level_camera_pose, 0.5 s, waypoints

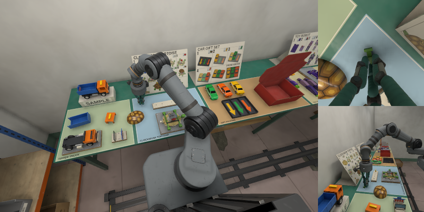R -134 754 571, 0 100 0, -12 0 99, 10. Base. Head -13 54. Camera 768, 0 81 58, 100 0 0
R467689393500600500488500599010 B500500500 E500500

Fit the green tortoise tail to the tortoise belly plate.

R471675387500600500443500582006
